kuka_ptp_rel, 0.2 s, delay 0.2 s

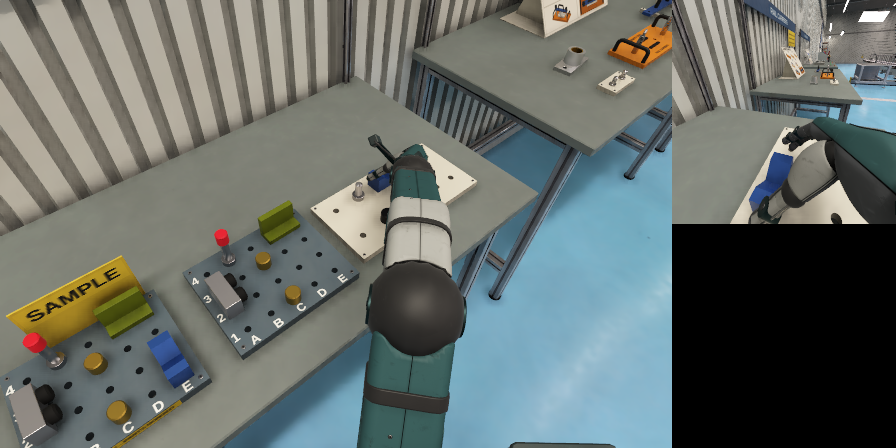R joints 98 38 79 10 56, -11 -752 70, 43 -51 -74, -76 -64 0, 96, tips 15 -10 124, 23 102 125, 6 104 126. Torso joints 474. Base. Camera 105 -15 733, 1 -65 -76, -100 -2 1

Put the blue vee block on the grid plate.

PTP_REL {A1 -0.02, A2 0.46, A3 0.17, A4 -0.63, A5 0.01}
GRIP(83.1)
SET_index({index_x -0.1, index_y -2.7, index_z -0.1})
SET_middle({middle_x -0.3, middle_y -2.8, middle_z 0.0})
